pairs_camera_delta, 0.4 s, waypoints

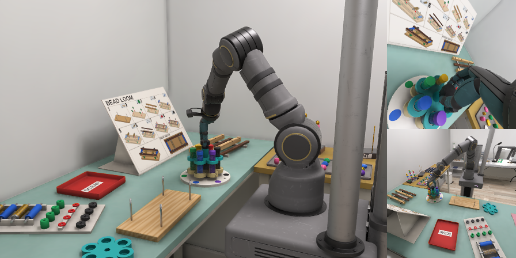R 40 47 1367, 0 98 22, -10 -22 97, 28, tips 15 19 104, 18 59 105, 3 60 105. Base. Camera 501, -1 -97 -23

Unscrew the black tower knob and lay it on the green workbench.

position x=+2 y=-3 z=-1 rotation rx=+0.5 ry=-44.9 rz=-11.1 grip=-15 thumb thumb_x=-3 thumb_y=+16 thumb_z=-4 index index_x=+0 index_y=-12 index_z=-3 middle middle_x=+0 middle_y=-7 middle_z=-1 | base forward=+0 left=+0 turn_left=+0.0
